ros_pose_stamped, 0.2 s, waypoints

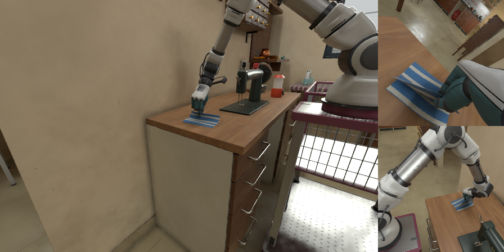R 418 -633 795, 2 -10 -99, 98 20 0, 0, tips 15 38 125, 17 54 126, 6 45 64, -10 42 57. Camera 1058 -177 1029, -72 -59 -35, -63 78 -1
pose: {position: {x: 0.4180, y: -0.6326, z: 0.7954}, orientation: {x: 0.632, y: 0.773, z: -0.033, w: 0.041}}
gripper: {position: 0.0000}
thumb: {thumb_x: 0.0152, thumb_y: 0.0383, thumb_z: 0.1248}
index: {index_x: 0.0165, index_y: 0.0540, index_z: 0.1259}
middle: {middle_x: 0.0063, middle_y: 0.0447, middle_z: 0.0639}
ring: {ring_x: -0.0102, ring_y: 0.0422, ring_z: 0.0567}

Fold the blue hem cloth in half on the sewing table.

pose: {position: {x: 0.4157, y: -0.6328, z: 0.7991}, orientation: {x: 0.632, y: 0.773, z: -0.033, w: 0.041}}
gripper: {position: 0.0265}
thumb: {thumb_x: 0.0147, thumb_y: 0.0167, thumb_z: 0.1247}
index: {index_x: 0.0151, index_y: 0.0766, index_z: 0.1258}
middle: {middle_x: 0.0063, middle_y: 0.0443, middle_z: 0.0704}
ring: {ring_x: -0.0102, ring_y: 0.0396, ring_z: 0.0639}
